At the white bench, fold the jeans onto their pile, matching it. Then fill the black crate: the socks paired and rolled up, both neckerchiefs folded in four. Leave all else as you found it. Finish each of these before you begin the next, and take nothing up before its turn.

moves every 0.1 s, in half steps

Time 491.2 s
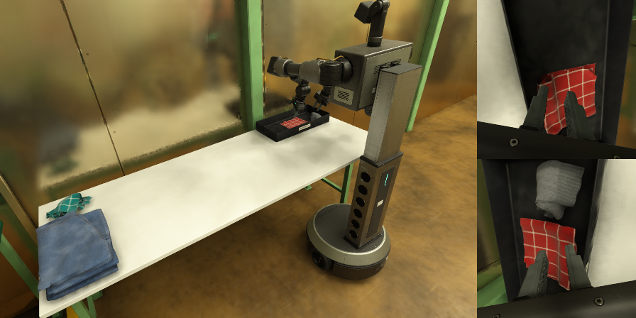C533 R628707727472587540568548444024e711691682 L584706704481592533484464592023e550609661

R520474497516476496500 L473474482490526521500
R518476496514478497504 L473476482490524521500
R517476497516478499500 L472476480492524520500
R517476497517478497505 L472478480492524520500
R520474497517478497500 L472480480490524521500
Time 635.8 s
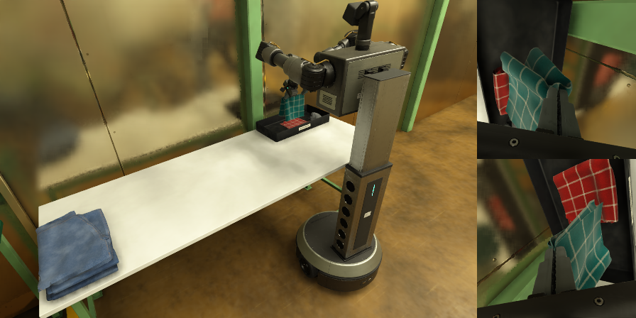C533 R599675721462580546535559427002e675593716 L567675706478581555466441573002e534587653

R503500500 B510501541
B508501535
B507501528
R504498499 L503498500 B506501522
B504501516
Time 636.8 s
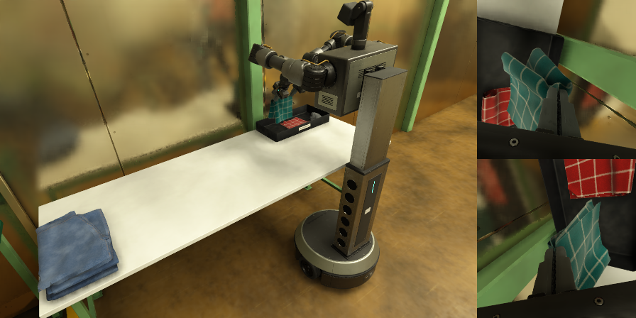C533 R581675718457580541543559431002e654593724 L551675700472581552457441568002e523587642

hold
B500500500
hold
hold
hold
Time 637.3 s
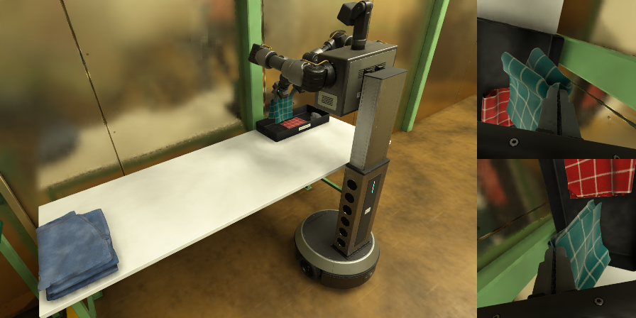C533 R581675718457580541543559431002e654593724 L551675700472581552457441568002e523587642

hold
hold
L500500500
hold
hold
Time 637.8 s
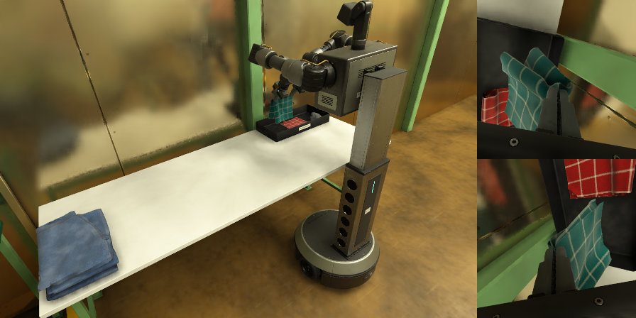C533 R581675718457580541543559431002e654593724 L551675700472581552457441568002e523587642

hold
hold
hold
hold
hold
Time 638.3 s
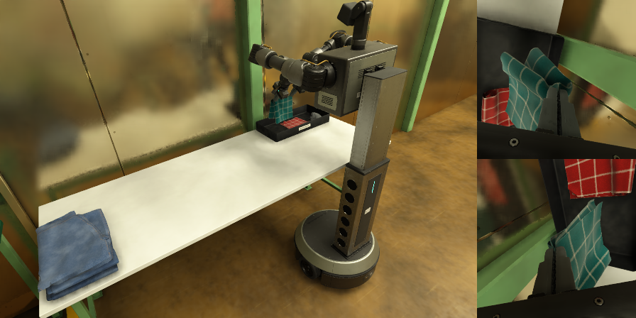C533 R581675718457580541543559431002e654593724 L551675700472581552457441568002e523587642

hold
R482514513501500501500 L482512513501500501500
R463526526 L462526527
R455534534504500501500 L452536534504500501500
R455534537504500501500 L452534534
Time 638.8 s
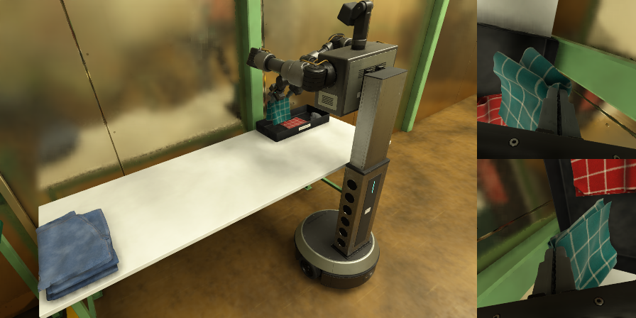C533 R574680723457579543543560432002e652597723 L544680705471580553458440568002e520592640

R460534534506500503500 L458534531504500501500
R466530534 L465530533506500503500
R472530531506500503500e484522493 L469528531506500503500e494524500
R472528534506500503500 L470528533506500503500
R473530533506500503500 L473530533506500503500
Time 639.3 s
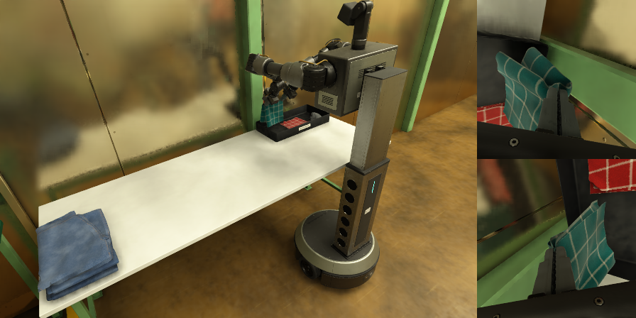C533 R566687731455577546541563434002e648604721 L537687712469577555459437566002e518599639

R477530534506500503500 L476530533506500503500
R480528534506500503500 L479528533506500503500
R483524534504500504500 L480522534504500504500
R482518535506500506500 L480518534506500506500
R480514534507500504500 L479514535507500504500
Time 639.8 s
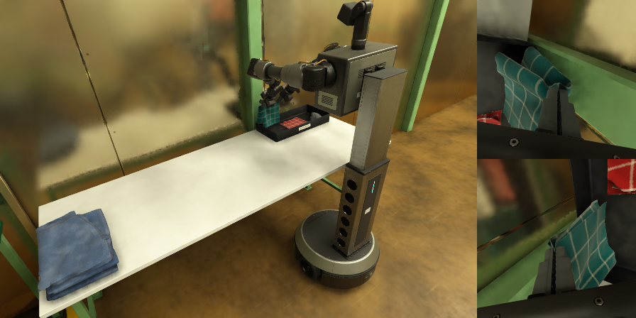C533 R560694741453573549539567437002e647610720 L531694722467574559461432563002e520606640

R477512534506500503500 L477512534506500503500
R479510533506500503500e484508490 L477510531506500503500e511512508
R486512523506500503500 L484512524e511508508
R493514513 L492512514504500501500
R499518507 L497516506
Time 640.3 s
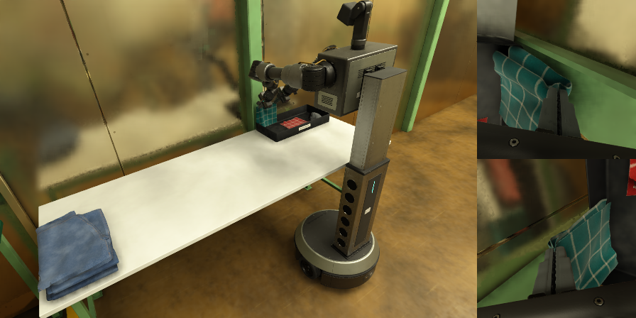C533 R556698747452570552538570440002e644613718 L527698728466571562462430560002e523609642

R500518503 L500518500501500501500
R508514489 L507516487500500500500
R517508475499500499500 L513508476497500500500
R521504467496500499500 L518502467496500499500
R523504466494500497500 L523502466494500497500
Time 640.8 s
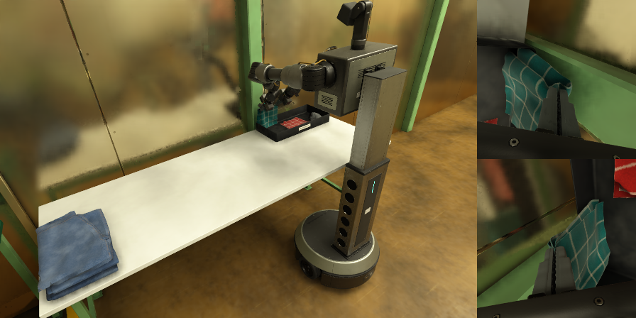C533 R559700742452572550538569439002e645615718 L530700723467572560462431561002e522611641

R523506466496500496500 L523506463
R523508466496500496500 L521508465496500496500e496496496
R524512465494500494500e501496501 L521512465493500496500
R524516462492500494500 L521514465492498494500
R525522460490500493500 L524522459490498493500
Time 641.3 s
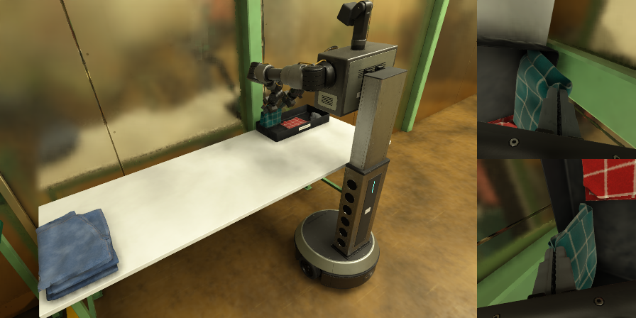C533 R565703733454576546541564435002e647615719 L535703714469577556459436565002e520611640

R525526460490502493500 L524526459490500493500
R525528463490502493500 L524528462489500494500
R524530465490500493500 L523530463490500496500
R524532465490500493500 L523534463492500494500
R524534465490500493500 L523536463490500493500e501514499
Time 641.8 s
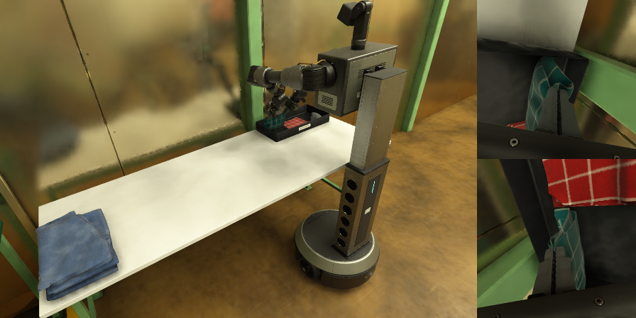C533 R571711723459582539544555429002e648619719 L541711705474583550456444570002e519615639

R524536465492500494500 L523536463489500494500
R523538466490500493500 L521538465489500494500
R521542467490500493500e497518494 L521540467490500493500
R518540470490500493500 L518538470492500494500
R518538473492500494500 L517538472492500494500
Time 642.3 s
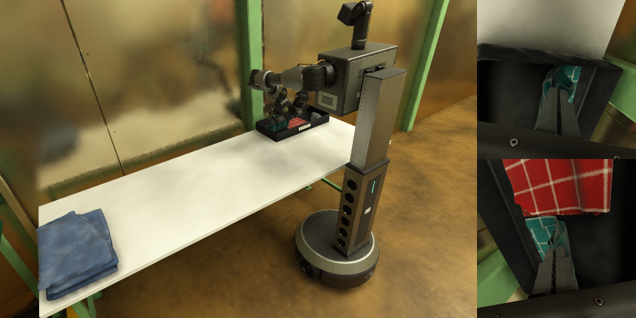C533 R576721715464587532547547425002e648625718 L547721696478588542454453575002e520620638

R517536475493500496500 L514536475493500496500
R516536479496500496500 L514536477494500497500
R516536479496500496500 L514536477494500497500
R514534480494500497500 L513536479494498497500
R511534483494500497500 L510532482494498497500e508518500
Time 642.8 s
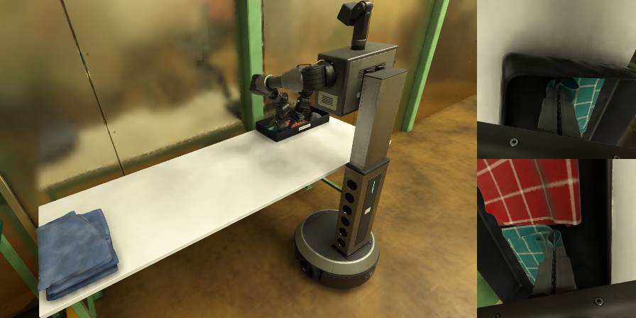C533 R580730709466590528548542423002e649631716 L550730691481591538452458577002e522627637

R507522490 L506520489e508510503
R504508496499500499500 L501508496499500499500
R501500499
hold
hold
hold
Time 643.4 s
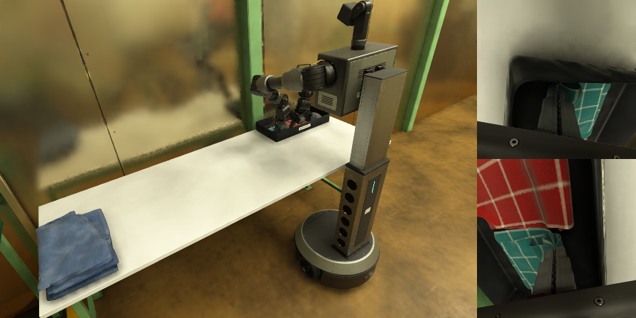C533 R580732708467590527548541422002e649633715 L551732690482591537451459577002e523628637

R503504500497500497500 L501504499496500499500
R501508499493500496500 L501506499493500496500
R501510499492500494500 L500508497492500494500
R500508500492500494518 L499508499492500494500
hold
